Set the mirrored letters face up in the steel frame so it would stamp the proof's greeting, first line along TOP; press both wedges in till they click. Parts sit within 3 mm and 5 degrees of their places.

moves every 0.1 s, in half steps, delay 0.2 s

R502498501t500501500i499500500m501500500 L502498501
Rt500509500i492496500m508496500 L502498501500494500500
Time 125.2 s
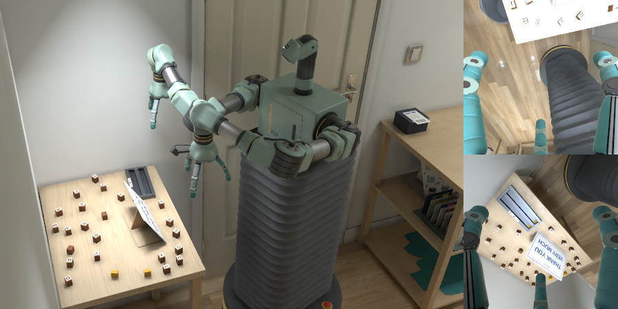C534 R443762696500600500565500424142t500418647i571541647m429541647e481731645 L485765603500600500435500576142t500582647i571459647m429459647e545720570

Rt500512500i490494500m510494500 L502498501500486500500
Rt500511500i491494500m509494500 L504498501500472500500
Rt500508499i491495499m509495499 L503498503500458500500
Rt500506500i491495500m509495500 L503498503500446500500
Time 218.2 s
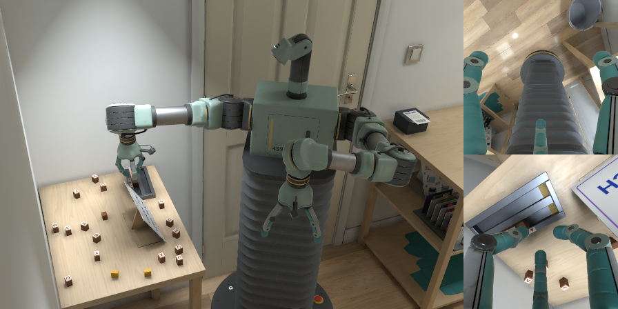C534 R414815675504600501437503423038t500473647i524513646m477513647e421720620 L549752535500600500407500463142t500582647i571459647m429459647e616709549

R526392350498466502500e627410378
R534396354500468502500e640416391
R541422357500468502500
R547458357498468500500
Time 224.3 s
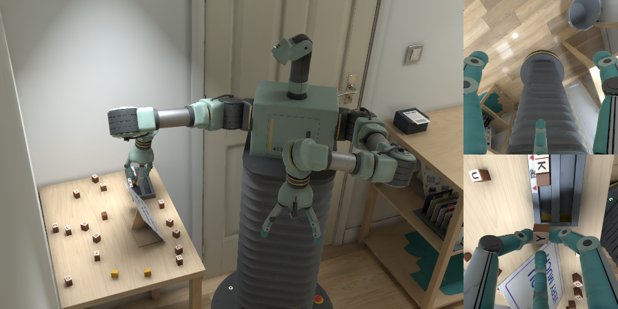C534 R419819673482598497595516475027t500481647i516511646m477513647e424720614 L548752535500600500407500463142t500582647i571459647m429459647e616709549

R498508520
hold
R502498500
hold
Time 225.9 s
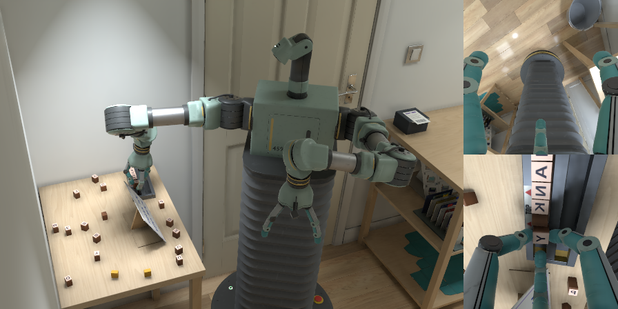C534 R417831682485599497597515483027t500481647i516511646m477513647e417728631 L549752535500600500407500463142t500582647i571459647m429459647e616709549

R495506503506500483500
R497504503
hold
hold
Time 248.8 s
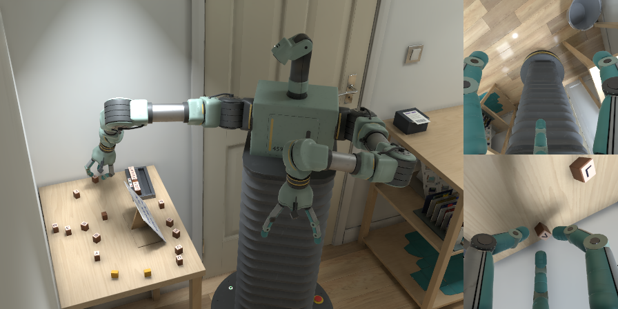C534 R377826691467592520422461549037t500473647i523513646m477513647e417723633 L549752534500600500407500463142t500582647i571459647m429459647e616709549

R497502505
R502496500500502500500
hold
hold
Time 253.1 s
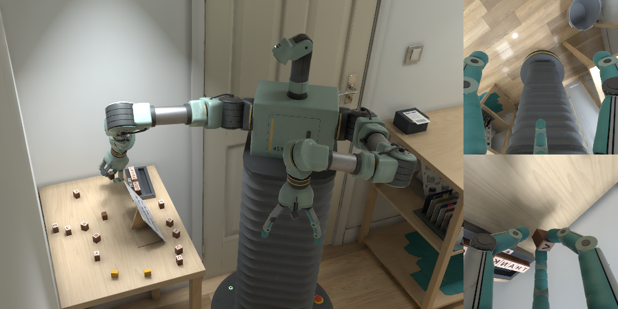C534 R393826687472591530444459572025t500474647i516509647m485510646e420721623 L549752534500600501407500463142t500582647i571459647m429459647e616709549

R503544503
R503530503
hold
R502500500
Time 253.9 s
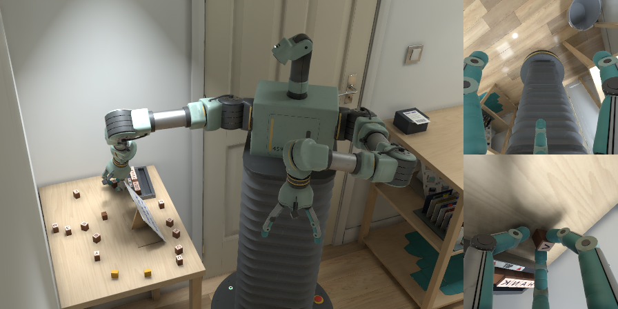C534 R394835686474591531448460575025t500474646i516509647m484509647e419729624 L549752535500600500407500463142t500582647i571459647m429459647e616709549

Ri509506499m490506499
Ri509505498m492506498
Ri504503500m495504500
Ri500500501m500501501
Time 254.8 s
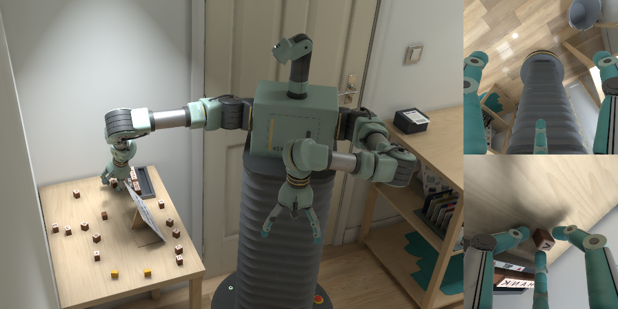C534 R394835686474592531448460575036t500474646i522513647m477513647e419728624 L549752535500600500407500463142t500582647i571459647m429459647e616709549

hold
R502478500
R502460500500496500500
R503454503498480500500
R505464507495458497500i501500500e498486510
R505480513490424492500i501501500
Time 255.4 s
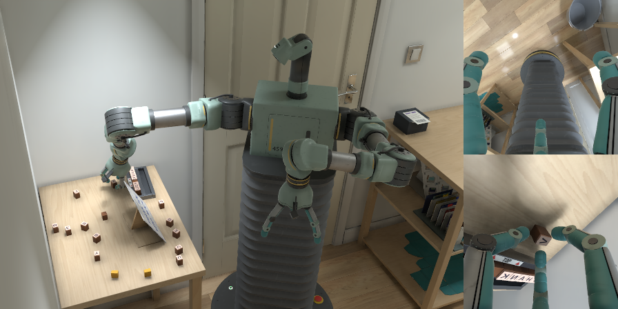C534 R394832686474592530447460575036t500474647i522513647m477513647e420726623 L549752535500600500407500463142t500582647i571459647m429459647e616709549

R502490517485396484500
R502494519486376481500
R502496519488370479500t500501500
R502496517493368476500
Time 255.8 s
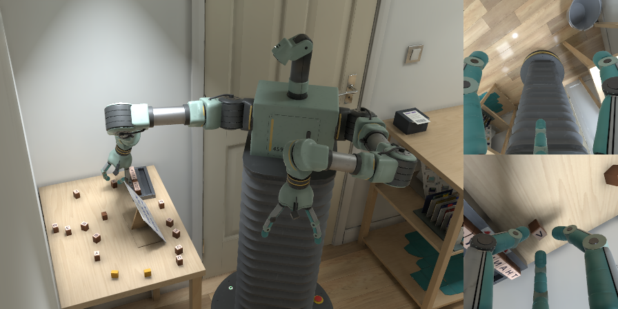C534 R394828687470595510416468543036t500474647i523513647m477513647e418725629 L549752534500600501407500463142t500582647i571459647m429459647e616709549

R501496515497374477500
R502496511500394480500
R502496509501424486500
R503498505502458492500
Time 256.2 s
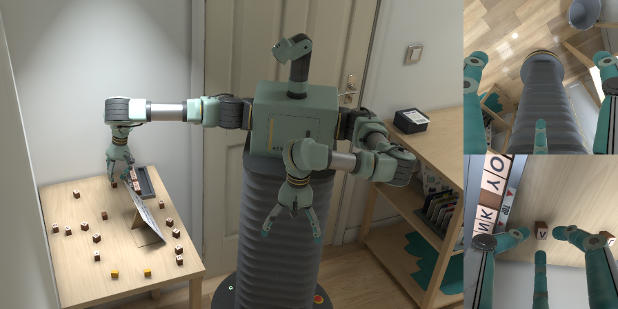C534 R394828689486598488406483470036t500474647i523513647m477513647e415727642 L549752535500600500407500463142t500582647i571459647m429459647e616709549

R503498503501482496500
hold
R502496502
R502496502
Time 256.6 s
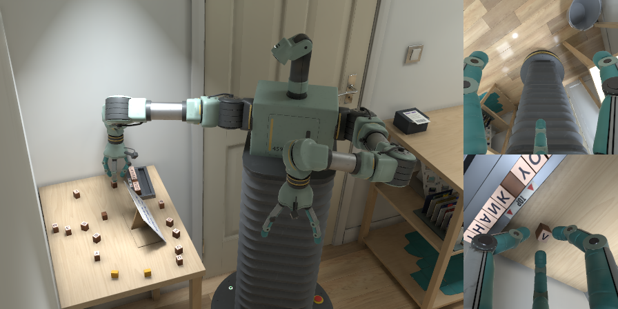C534 R395828690495599486417488446036t500475647i523513647m477513647e415728646 L549752535500600500407500463142t500582647i571459647m429459647e616709549

R502498502t500499500
R502504502502496500500
R500512502502492500500
R500520502502490500500
R500526500
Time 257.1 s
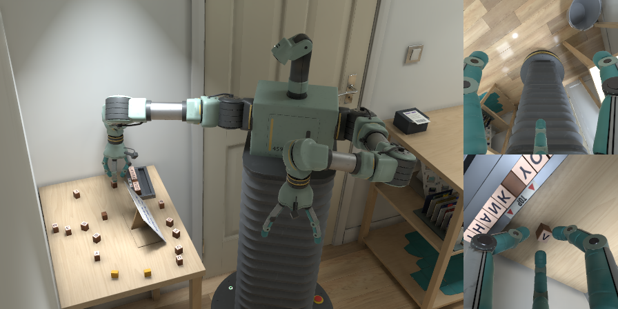C534 R394829690495599486417488445036t500474647i523513647m477513647e415728646 L549752535500600500407500463142t500582647i571459647m429459647e616709549

R502524500500496502500
R502518500
R503510503
hold
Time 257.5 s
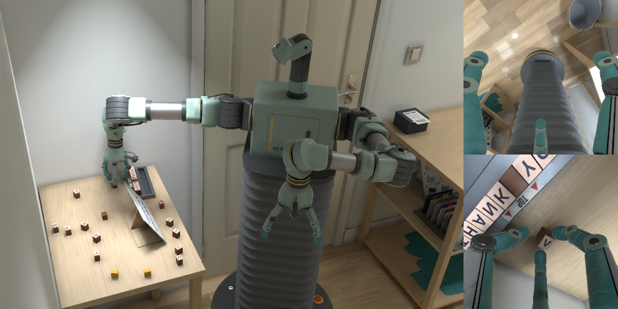C534 R394834690495599486420488442037t500474647i523513647m477513647e415729648 L549752535500600500407500463142t500582647i571459647m429459647e616709549

R502498500
hold
hold
hold
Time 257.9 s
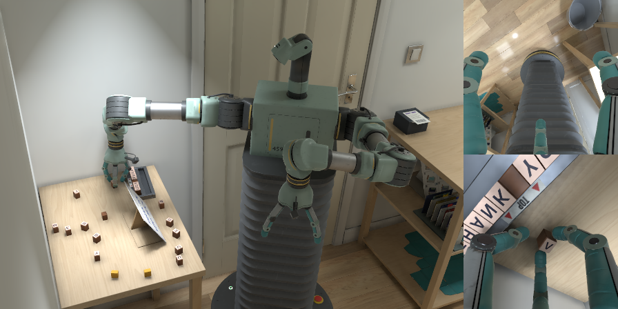C534 R394835690495599486420488442037t500474647i523513647m477513647e414730650 L549752535500600500407500463142t500582647i571459647m429459647e616709549

Ri494496500m506497500
hold
hold
hold
Ri497499499m503498499
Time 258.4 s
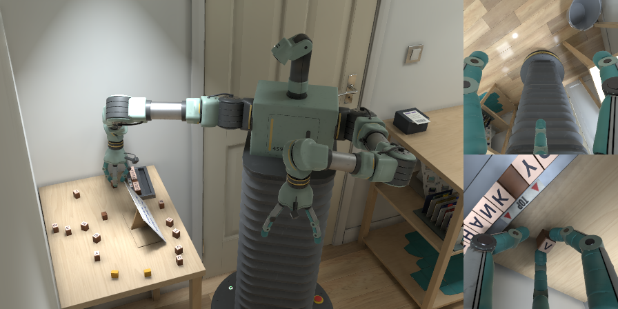C534 R394835690495599486420488442030t500474647i518510647m481511647e414729649 L549752535500600500407500463142t500582647i571459647m429459647e616709549

Ri496499499m504498499
Ri495499499m506497498
Ri494499499m506498498
Ri493499498m507498497
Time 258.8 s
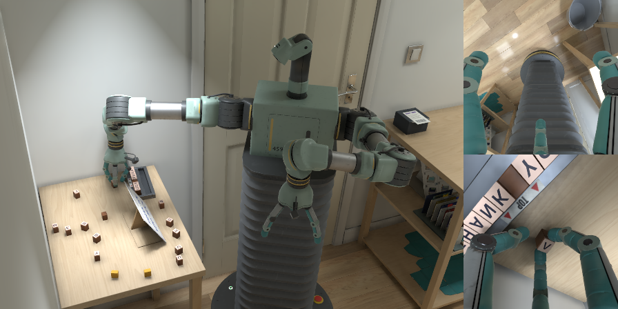C534 R394835690495599486420488442028t500474647i518510647m482509647e414729649 L549752535500600500407500463142t500582647i571459647m429459647e616709549

Rm507499497
hold
hold
R502476502
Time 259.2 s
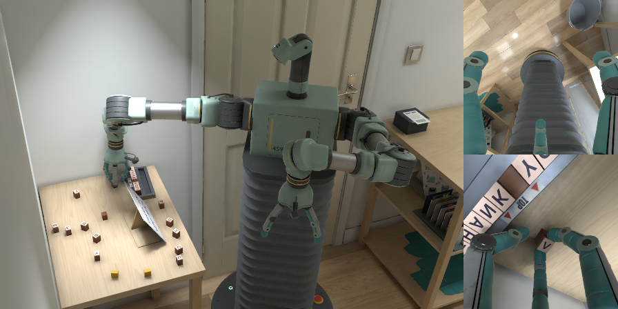C534 R394835690495599486420488442027t500474647i517509647m483509647e414729649 L549752535500600500407500463142t500582647i571459647m429459647e616709549

R503454503500504500500
R514436503498518498500
R525436507497538497500
R541454519493570496500
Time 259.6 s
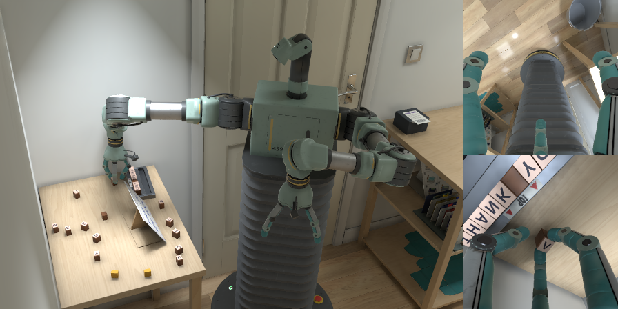C534 R394830690495599486419488443027t500474647i517509647m483509646e415729647 L549752535500600500407500463142t500582647i571459647m429459647e616709549

R552476532490598498500
R558494545488616497500
R558498551486622499500
R557498551485622501500
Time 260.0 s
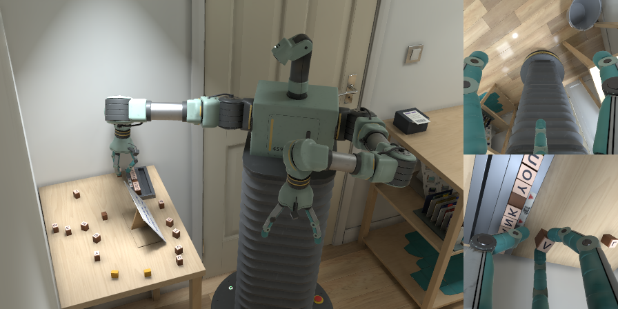C534 R401823693490598486402488484027t500474647i517509647m483509646e415727644 L549752534500600501407500463142t500582647i571459647m429459647e616709549

R557498549487622505500
R557498549490620506500
R555498549492616509500
R546504541494596507500
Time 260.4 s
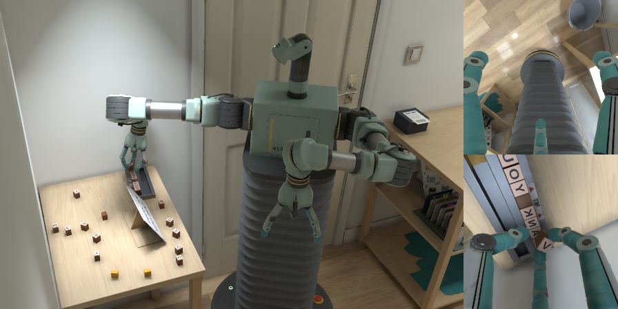C534 R410823702479597489418488557027t500474647i517509647m483509646e414729650 L549752535500600500407500463142t500582647i571459647m429459647e616709549

R534510530495572505500
R519510516497540503500
hold
hold
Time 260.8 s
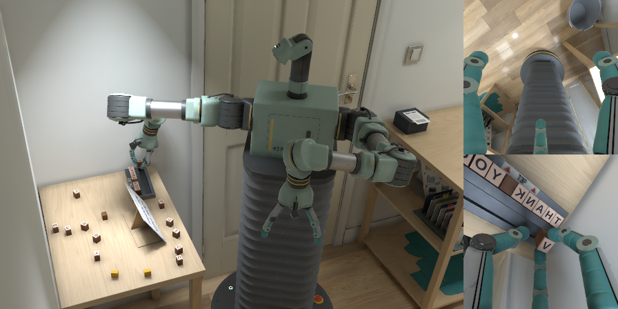C534 R418825709472596500462489592027t500474647i517509647m483509646e414730654 L549752535500600500407500463142t500582647i571459647m429459647e616709549

hold
R502510500502500500500
R502522500504502501500
R502528502
R501522504502500500500
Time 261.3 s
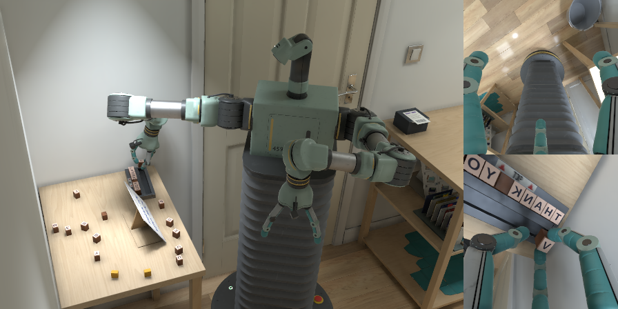C534 R418826709471596501466488593027t500474647i517509647m483509646e414730655 L549752535500600500407500463142t500582647i571459647m429459647e616709549

hold
R503504503
R504500501501500496500
R502500500504500493500
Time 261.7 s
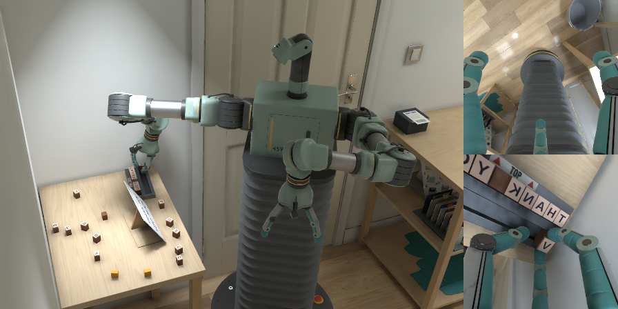C534 R418830710471596503466487593027t500474647i517509647m483509646e414731657 L549752535500600500407500463142t500582647i571459647m429459647e616709549

R496502499505500485500
R494504501506500481500
R493504503506500481500
R495502505505500485500
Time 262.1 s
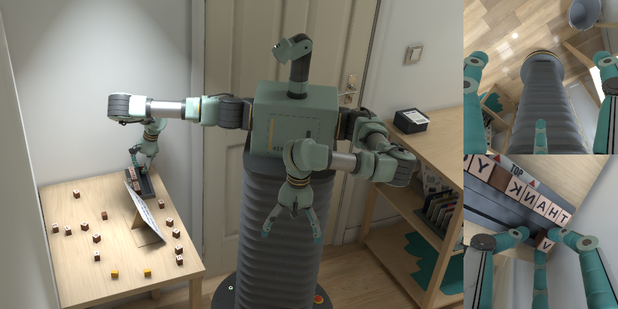C534 R418831710475597505466487593027t500474647i517509647m483509646e414731656 L549752535500600500407500463142t500582647i571459647m429459647e616709549

R497500503504500491500
hold
hold
hold
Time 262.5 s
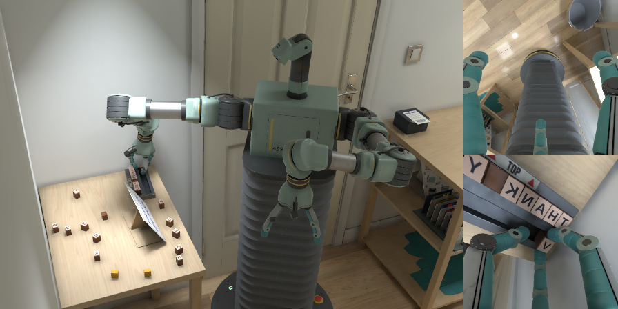C534 R417832710485599508464487593027t500474647i517509647m483509646e414730653 L549752535500600500407500463142t500582647i571459647m429459647e616709549

Ri503502500m490506500
Ri504503500m491505498
Ri506503500m492505498
Ri502501500m496503500
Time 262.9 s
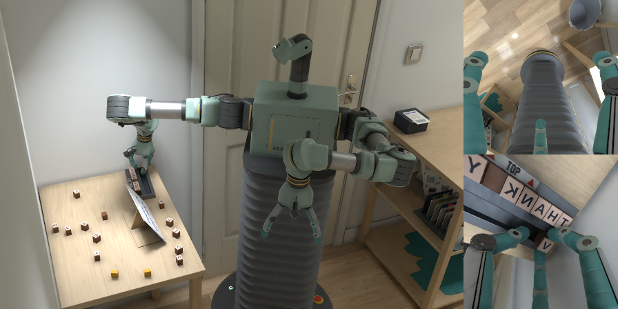C534 R417832710485599508464487592028t500474647i517510647m482509646e414730652 L549752535500600500407500463142t500582647i571459647m429459647e616709549

Rm500500501
Ri499499501m502499502
Ri498498501
Ri497498500
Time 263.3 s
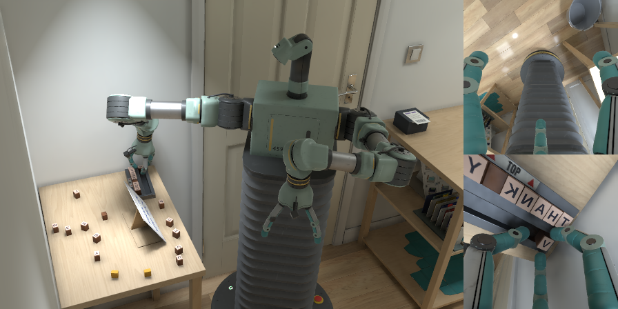C534 R417832710485599508464487592037t500474647i520512647m474514645e414730652 L549752535500600500407500463142t500582647i571459647m429459647e616709549

Ri498499500
Ri500500499m501500500
Ri501501499
hold
hold
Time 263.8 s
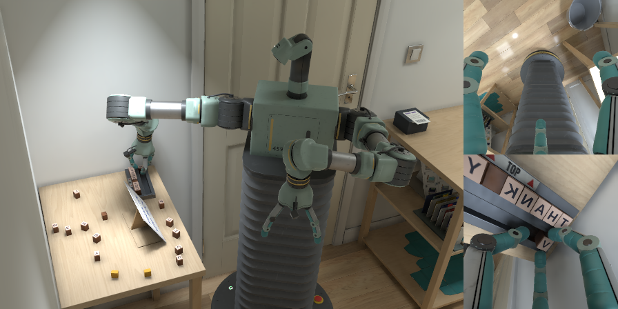C534 R417832710485599508464487592033t500474647i518510647m477513647e414730652 L549752535500600500407500463142t500582647i571459647m429459647e616709549

R503482503i501501500
R503468503
R502456502
R502458500
R502470500
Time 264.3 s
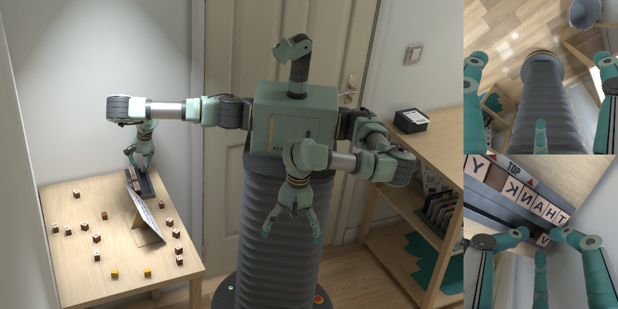C534 R417829710485599508464487592034t500474647i519511647m477513647e414730651 L549752535500600500407500463142t500582647i571459647m429459647e616709549

hold
hold
hold
hold
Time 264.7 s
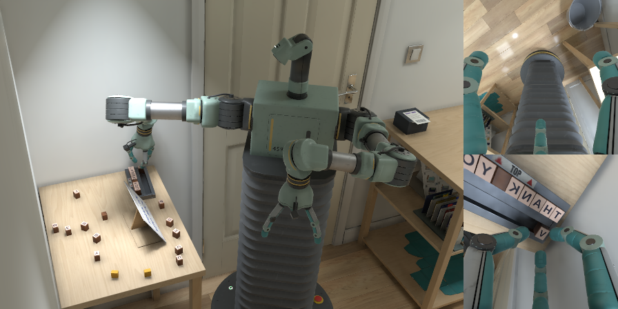C534 R417824710485599508464487592034t500474647i520511647m477513647e415728648 L549752535500600500407500463142t500582647i571459647m429459647e616709549

hold
B502504500
B507514501
B512524502
B513528503
B509520503
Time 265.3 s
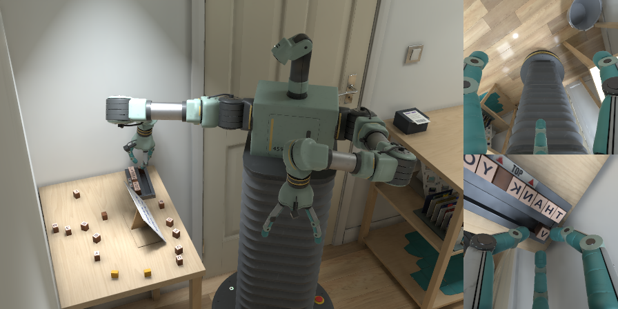C534 R418825709486599508464487592034t500474647i520511647m477513647e417728647 L549752534500600500407500463142t500582647i571459647m429459647e618709548

hold
hold
hold
hold
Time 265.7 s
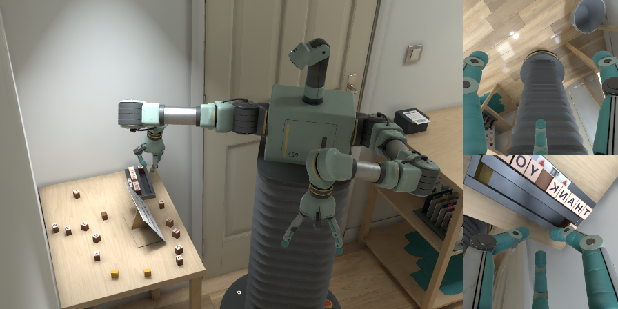C534 R428823701484598509464486592034t500474647i520511647m477513647e424728641 L562753526499600501408499462142t500582647i571459647m429459647e627709543

hold
hold
hold
hold
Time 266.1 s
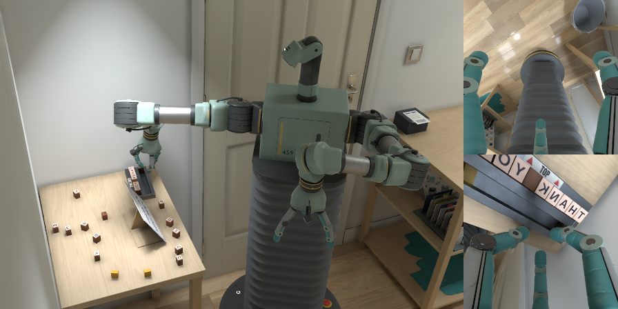C534 R424825704486599508463488592034t500474647i520511647m477513647e424728641 L557752530501600500407501462142t500582647i571459647m429459647e626709544

hold
hold
hold
hold
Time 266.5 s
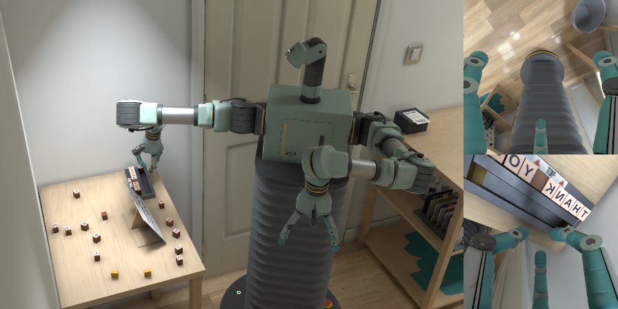C534 R426824702485599508464487592034t500474647i520511647m477513647e424728641 L559752528500600501407500462142t500582647i571459647m429459647e626709543

R492494482500490500500i503502500
R476496462498478500500
R451498427496458499500i503502500
R433498405497444497500
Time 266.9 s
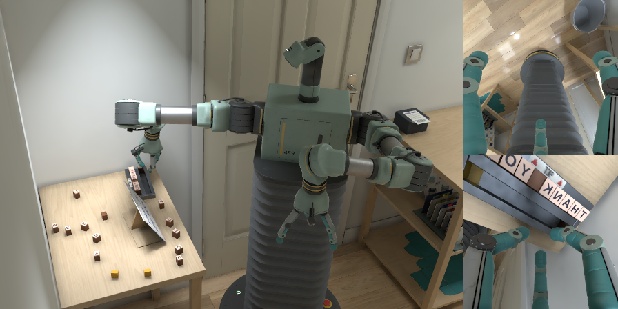C534 R425824703485599508463487592034t500474647i520512647m477513647e424728641 L559752529500600500407500462142t500582647i571459647m429459647e626709544

R419498388497434497500
R416496383497432495500
R416496383497432495500
R418496381497432495500
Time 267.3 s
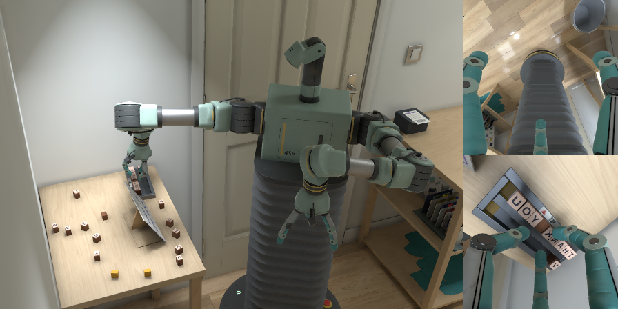C534 R414825687485599502436489576037t500474647i523513647m477513647e425725630 L559752528500600500407500462142t500582647i571459647m429459647e626709544

R417496383497432495500
R417498383497432495500
R416496383499432496500
R416496381499432496500
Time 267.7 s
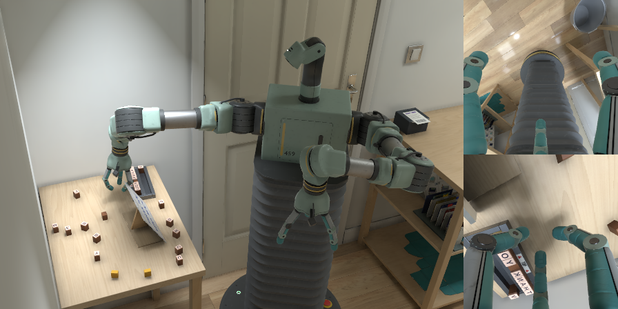C534 R399825665490599495410493544037t500474647i523513647m477513647e428723619 L559752528500600500407500462142t500582647i571459647m429459647e626709544

R416496381499432496500
R417496383499432496500
R422496388501436496500
R425496395501440496500
